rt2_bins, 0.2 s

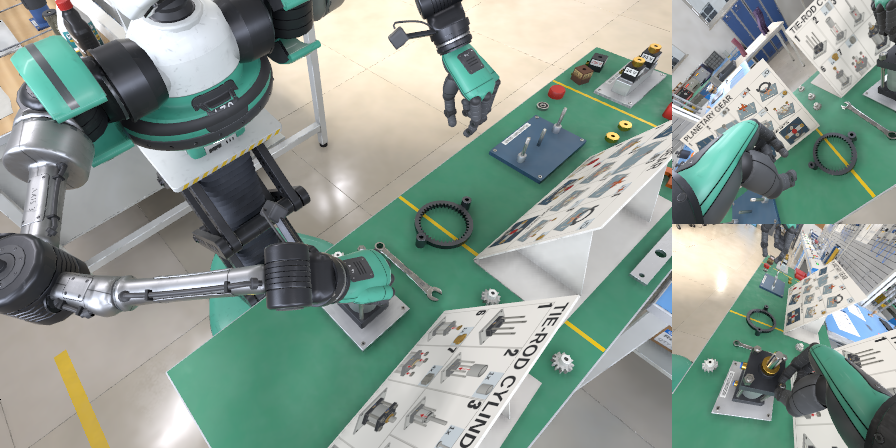R 515 -27 150, -15 3 -99, 26 97 -1, 0, tips 14 38 123, 16 59 125, 7 44 69, -10 40 61, -21 40 55. L 421 318 213, 1 0 -100, -100 9 -1, 11, tips 15 -28 124, 15 -65 125, 6 -43 74, -10 -40 66, -22 -39 59. Base. Camera 756 -223 733, -50 34 -80, 65 76 -8

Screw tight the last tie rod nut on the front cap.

0 129 128 128 127 127 100 255 128 128 128 128 128 128 128 128 127 128 128 126 128 128 127 128 128 128 128 128 128 227 128 128 128 128 128 128 128 128 128 128 128 128 128 128 128 128 128 128
